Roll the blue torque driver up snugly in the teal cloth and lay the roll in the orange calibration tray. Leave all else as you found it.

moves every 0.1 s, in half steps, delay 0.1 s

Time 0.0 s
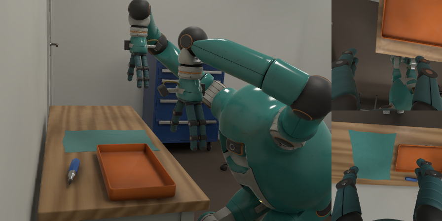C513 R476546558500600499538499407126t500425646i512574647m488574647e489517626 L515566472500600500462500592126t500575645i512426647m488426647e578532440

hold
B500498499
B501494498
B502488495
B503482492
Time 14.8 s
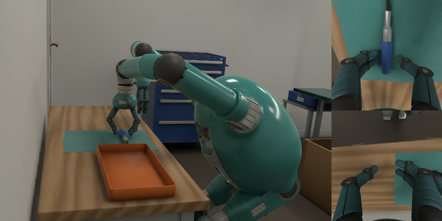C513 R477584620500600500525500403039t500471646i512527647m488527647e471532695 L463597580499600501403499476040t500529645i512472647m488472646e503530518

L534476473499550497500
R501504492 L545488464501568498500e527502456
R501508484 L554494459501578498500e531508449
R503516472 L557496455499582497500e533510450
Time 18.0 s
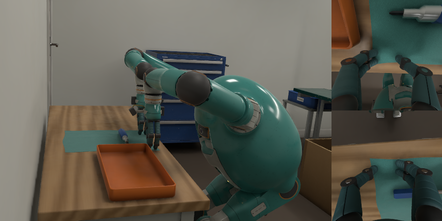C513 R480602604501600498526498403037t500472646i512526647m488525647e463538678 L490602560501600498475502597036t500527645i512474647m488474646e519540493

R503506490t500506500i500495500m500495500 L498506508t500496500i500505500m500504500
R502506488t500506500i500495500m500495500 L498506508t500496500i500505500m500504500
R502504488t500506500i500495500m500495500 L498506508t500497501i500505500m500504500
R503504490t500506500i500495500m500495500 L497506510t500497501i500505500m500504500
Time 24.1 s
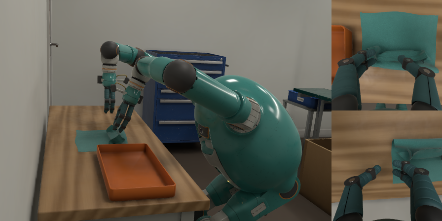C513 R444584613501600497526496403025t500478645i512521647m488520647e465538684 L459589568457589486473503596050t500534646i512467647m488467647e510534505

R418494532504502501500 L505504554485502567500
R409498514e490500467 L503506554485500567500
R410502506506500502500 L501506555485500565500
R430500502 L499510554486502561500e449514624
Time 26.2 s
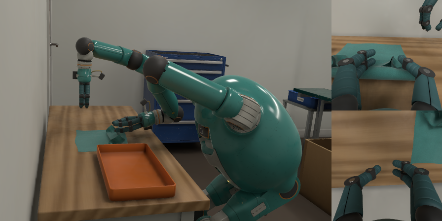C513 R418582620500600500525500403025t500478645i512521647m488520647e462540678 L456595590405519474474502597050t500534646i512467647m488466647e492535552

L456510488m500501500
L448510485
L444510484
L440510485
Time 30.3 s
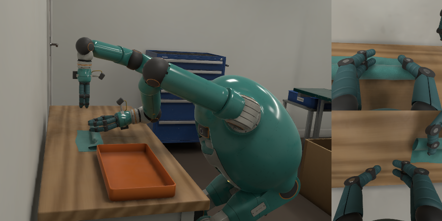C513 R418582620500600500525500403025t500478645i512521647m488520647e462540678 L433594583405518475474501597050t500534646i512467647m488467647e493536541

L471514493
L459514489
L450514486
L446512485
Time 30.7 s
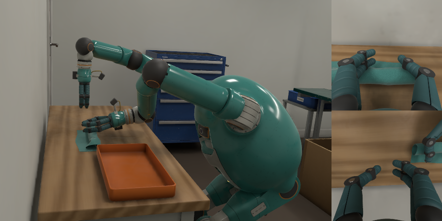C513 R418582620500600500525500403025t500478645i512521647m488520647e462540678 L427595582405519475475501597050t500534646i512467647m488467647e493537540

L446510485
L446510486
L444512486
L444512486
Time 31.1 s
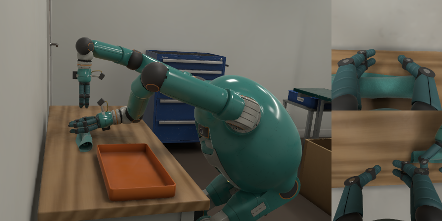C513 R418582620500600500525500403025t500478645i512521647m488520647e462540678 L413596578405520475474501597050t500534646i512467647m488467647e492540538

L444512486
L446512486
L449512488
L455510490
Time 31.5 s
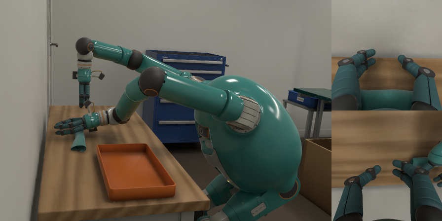C513 R418582620500600500525500403025t500478645i512521647m488520647e462540678 L403597575405520475474501597050t500534646i512467647m488467647e491543537

L465508491
L477508494
hold
hold
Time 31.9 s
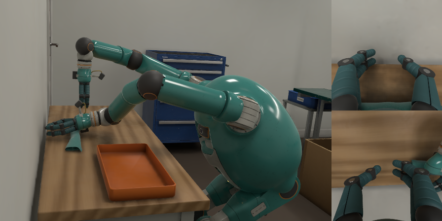C513 R418582620500600500525500403025t500478645i512521647m488520647e462540678 L397597574405520475474500597050t500534646i512467647m488467647e490546538

L500506500
hold
hold
L500500500
L500490500
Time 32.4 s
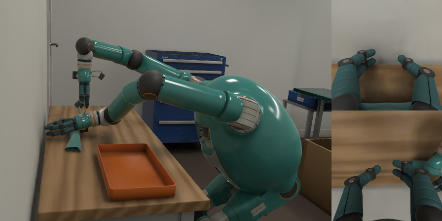C513 R418582620500600500525500403025t500478645i512521647m488520647e462540678 L397597574405520475475500597050t500534646i512467647m488467647e490546538

L500476500503498503500m500501499
L504464499506494500500m500500499
L511464499515484492500m500499500
L516470501526474485500
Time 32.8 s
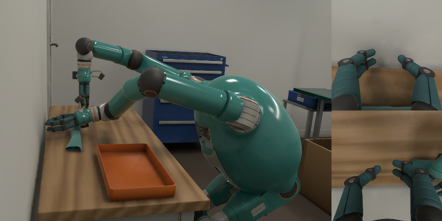C513 R418582620500600500525500403025t500478645i512521647m488520647e462540678 L397592573406522473471497596049t500534646i512467647m488468646e491544537

L523480501537464478500
L530486499546454475500
L532488498549450472500
L530488497552448471500
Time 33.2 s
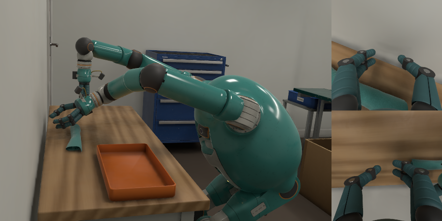C513 R418582620500600500525500403025t500478645i512521647m488520647e462540678 L403588573422546458443478579050t500534646i512467647m488467646e491541540

L531490495552448471500
L531492495552450471500
L532492493552450471500
L530492493552448471500
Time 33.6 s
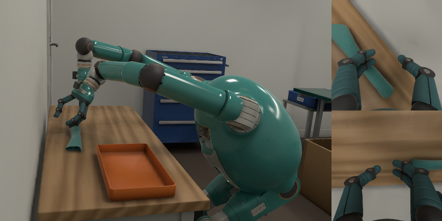C513 R418582620500600500525500403025t500478645i512521647m488520647e462540678 L411587572453578458414470541050t500534646i512467647m488467646e491541543

L530492493552448471500
L530494493549450472500
L524502491547452473500
L518510491544458474500
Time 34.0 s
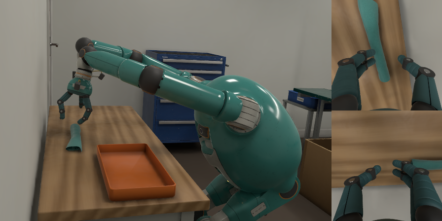C513 R418582620500600500525500403025t500478645i512521647m488520647e462540678 L418586571484597480402483495050t500534646i512467647m488467646e490543544

L510514495533468481500
L506514496521478488500
L503510499510490495500
hold
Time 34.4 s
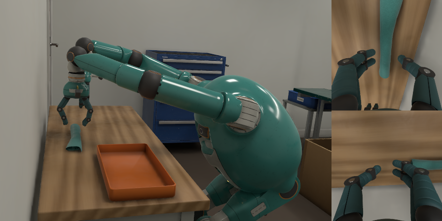C513 R418582620500600500525500403025t500478645i512521647m488520647e462540678 L421589570499600500404499472050t500534646i512467647m488467646e489547543

L500500500500500500500
hold
hold
L498510499498502499500
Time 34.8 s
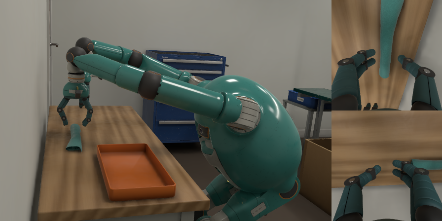C513 R418582620500600500525500403025t500478645i512521647m488520647e462540678 L421589570499600501404499472050t500534646i512467647m488467646e489547543

L498520499
L500532500499502497500
L501536498
L500536500500502500500
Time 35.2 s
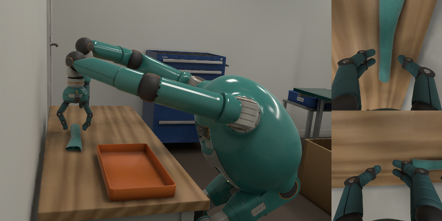C513 R418582620500600500525500403025t500478645i512521647m488520647e462540678 L421595570500600500404500473050t500534646i512467647m488467646e488550542

L500534500
L500526500
L500518500
hold
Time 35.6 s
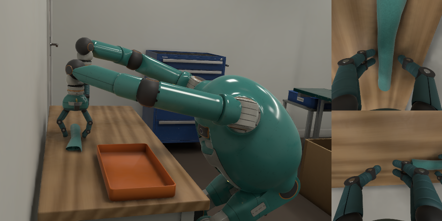C513 R418582620500600500525500403025t500478645i512521647m488520647e462540678 L420600570500600500403500474050t500534646i512467647m488467646e488553540

L500502500
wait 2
Lt500495500i500505500m500505500
hold
Lt500495500i500505500m500505500
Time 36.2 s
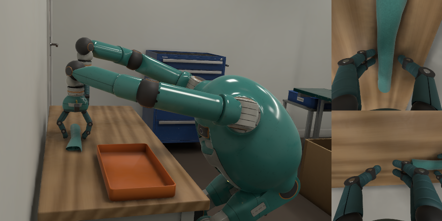C513 R418582620500600500525500403025t500478645i512521647m488520647e462540678 L420601570500600500403500474048t500533646i512468647m488467646e488553540

Lt500494500i500505500m500505500
Lt500494500i500505500m500505500
Lt500494500i500505500m500505500
Lt500494500i500505500m500505500
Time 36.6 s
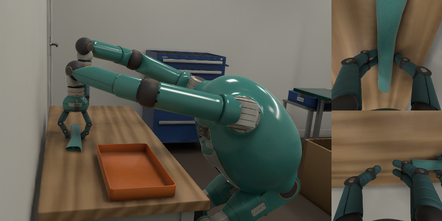C513 R418582620500600500525500403025t500478645i512521647m488520647e462540678 L421601570500600500403500474033t500525646i512475647m488475646e488553540

Lt500494500i500506500m500505500
Lt500494500i500506500m500505500
Lt500496499i500507499m500505500
Lt500498499i500507499m500506500
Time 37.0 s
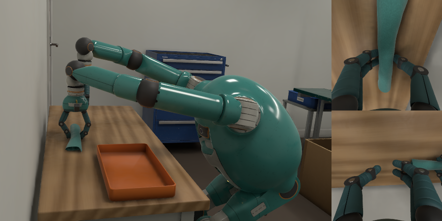C513 R418582620500600500525500403025t500478645i512521647m488520647e462540678 L420601570500600500403500474028t500522647i512477648m488478647e488553540

Li500503499m500507500
Lm500507499
Lm500508499
Lt500493498i500506499m500506498
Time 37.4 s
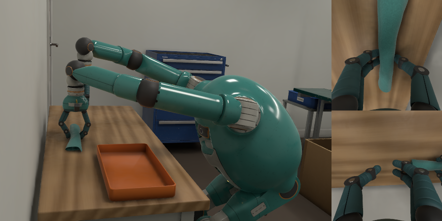C513 R418582620500600500525500403025t500478645i512521647m488520647e462540678 L421601570500600500403500474028t500524647i512479647m488480648e488553540

Lt500486495i500511497m500511496
Lt500480492i500515495m500515494
Lt500479492i500516494m500516494
L500496500
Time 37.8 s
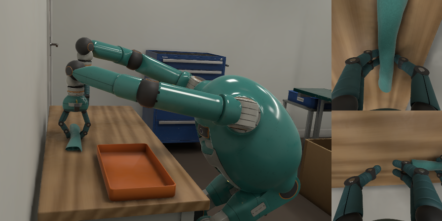C513 R418582620500600500525500403025t500478645i512521647m488520647e462540678 L421601570500600500403500474026t500523646i512479647m488480648e488553540

L500488500
L500474500
L499460502
L499450502
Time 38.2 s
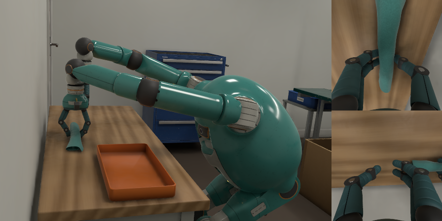C513 R418582620500600500525500403025t500478645i512521647m488520647e462540678 L421599570500600500403500474026t500523646i512479647m488480648e488552541

L500448500
L500456500
L500468500
L500482500
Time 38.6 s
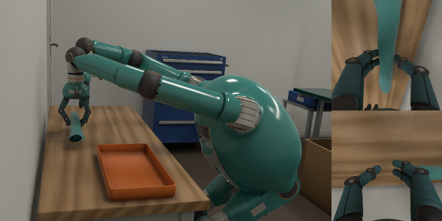C513 R418582620500600500525500403025t500478645i512521647m488520647e462540678 L420588570500600500404500474026t500523646i512479647m488480648e489547545

hold
hold
hold
hold
L511498485
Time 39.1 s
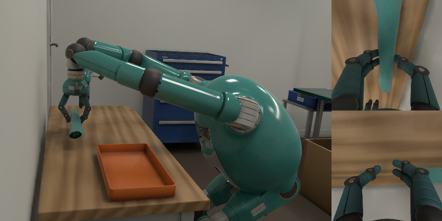C513 R418582620500600500525500403025t500478645i512521647m488520647e462540678 L420586570500600500403500474026t500523646i512479647m488480648e489546546

L523498468
L543500440
L561500421e540494372
L572500408e553492370
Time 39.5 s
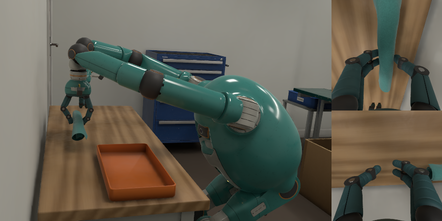C513 R418582620500600500525500403025t500478645i512521647m488520647e462540678 L425586564499600500403499474026t500523646i512479647m488480648e491546533

L575500405
L576500403
L577500401
L577500401499498497500
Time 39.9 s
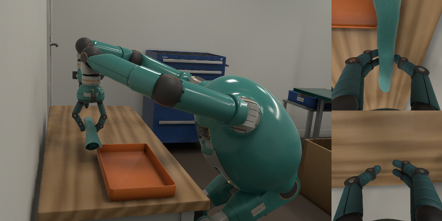C513 R418582620500600500525500403025t500478645i512521647m488520647e462540678 L441587543499600500404499474026t500523646i512479647m488480648e504545506

L576500403
L574500402
L574500402
L572500408e591500448
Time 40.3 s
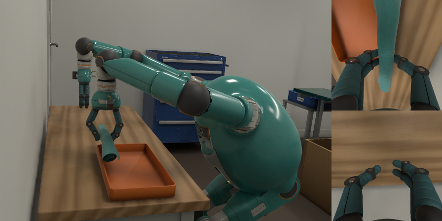C513 R418582620500600500525500403025t500478645i512521647m488520647e462540678 L457587522500600499404499473026t500523646i512479647m488480648e521546488

L566500414e585500458
L549500434e564502472
L533500458e543498485
L514498482e519500494
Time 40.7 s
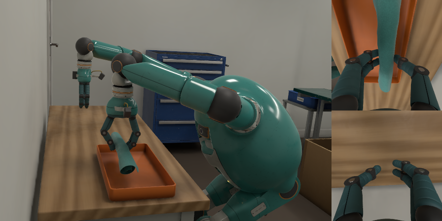C513 R418582620500600500525500403025t500478645i512521647m488520647e462540678 L471587504500600500404500473026t500523646i512479647m488480648e539547479

L504498495e507500498
hold
hold
hold
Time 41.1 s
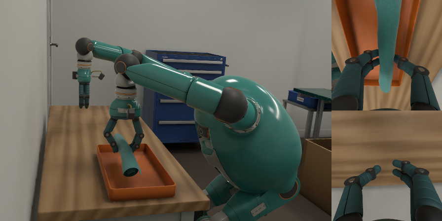C513 R418583620500600500525500403025t500478645i512521647m488520647e462540678 L473587501500600499404500473026t500523646i512479647m488480648e541547478

L502510501500498500500
L504524499
L509538499500498500500
L513544498502498501500
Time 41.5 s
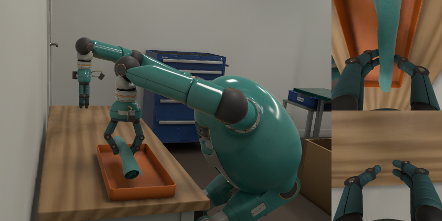C513 R418582620500600500525500403025t500478645i512521647m488520647e462540678 L474591501500600499404500472026t500523646i512479647m488480648e543548477

L516540501502498501500
L518530504
L515520505
L511512504
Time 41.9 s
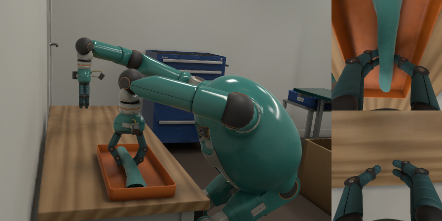C513 R418582620500600500525500403025t500478645i512521647m488520647e462540678 L477598501500600500404500471026t500523646i512479647m488480648e546549476

L508506502
hold
L500498500
hold
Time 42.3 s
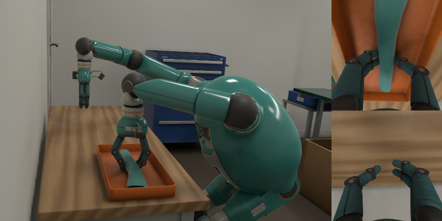C513 R418582620500600500525500403025t500478645i512521647m488520647e462540678 L479600502500600500404500471026t500523646i512479647m488480648e548550475

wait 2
L500500500t500482493i500514495m500514494
Lt500492496i500505497m500505497
Lt500503499i500495499m500495499
Lt500507500i500492500m500491500
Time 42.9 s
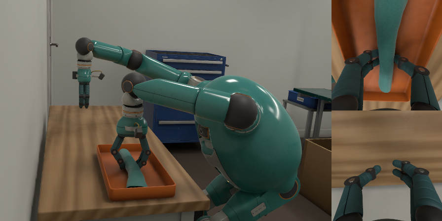C513 R418582620500600500525500403025t500478645i512521647m488520647e462540678 L479600502500600500404500471028t500523645i512478646m488479647e548550475

Lt500508500i500492500m500491500
Li500495500m500494500
Lt500502500i500498500m500498500
hold
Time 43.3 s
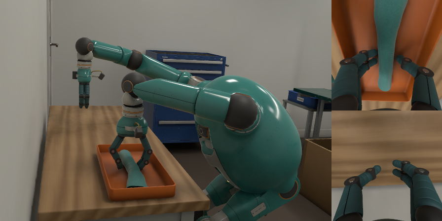C513 R418582620500600500525500403025t500478645i512521647m488520647e462540678 L479600502500600500404500471043t500531645i512471647m488471647e548550475

L500496500
L500488500
L500474500
L502458501
L511446504
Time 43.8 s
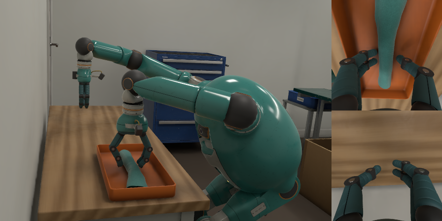C513 R418582620500600500525500403025t500478645i512521647m488520647e462540678 L479596502500600500404500471043t500530645i512471647m488471647e547549476

L525438508
L542432512
L558430517
L565432519
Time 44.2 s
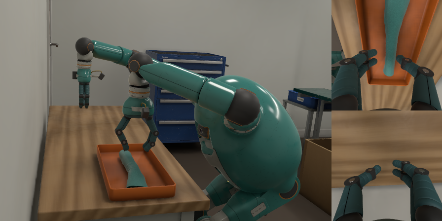C513 R418582620500600500525500403025t500478645i512521647m488520647e462540678 L485582504500600500404500471043t500530645i512471647m488471647e552546476

L565434521
L555444518
L540462513
L523480506
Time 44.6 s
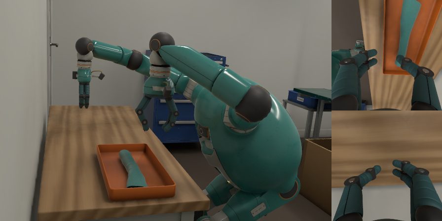C513 R418582620500600500525500403025t500478645i512521647m488520647e462540678 L498569508499600500404499471043t500530645i512471647m488471647e557544475

L508492502
hold
hold
hold
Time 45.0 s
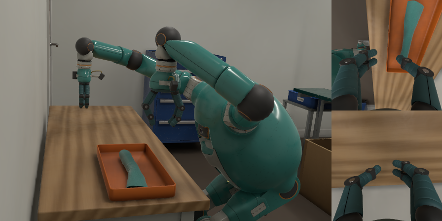C513 R418582620500600500525500403025t500478645i512521647m488520647e462540678 L500567508500600500404500471043t500530645i512471647m488471647e557543475

hold
hold
hold
hold
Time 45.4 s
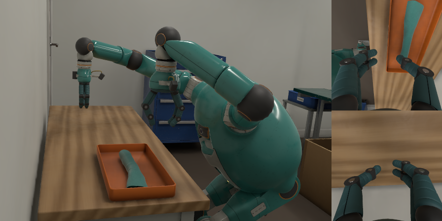C513 R418582620500600500525500403025t500478645i512521647m488520647e462540678 L500567508500600500404500471043t500530645i512471647m488471647e557543475

hold
hold
hold
hold
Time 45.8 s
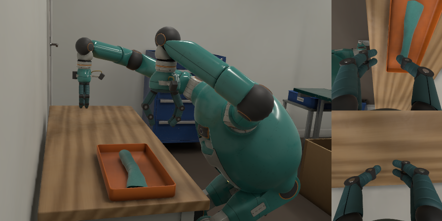C513 R418582620500600500525500403025t500478645i512521647m488520647e462540678 L500567508500600500404500471043t500530645i512471647m488471647e557543475

done
